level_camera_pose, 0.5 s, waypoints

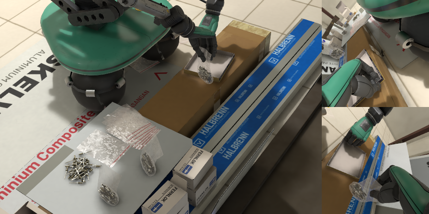R 93 1001 1300, 22 95 -25, 72 2 70, 0, tips 14 39 125, 21 54 126, 4 50 126, -13 47 122, -27 49 109. L 111 1134 1538, 10 100 0, 56 -6 83, 0, tips 15 -40 124, 21 -53 125, 4 -51 125, -13 -50 121, -28 -49 110. Camera 1255, -4 69 72, 100 6 0
R523750575522595475572502570000t500500500i500500500m500500500r500500500l500500500 L528784635510600500556494583000t500500500i500500500m500500500r500500500l500500500

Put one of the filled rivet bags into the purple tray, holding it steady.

R531752599526594478563500578000t503520494i498486495m501495497r500501500l500501500 Lt500490496i499507497m500504498r501502499
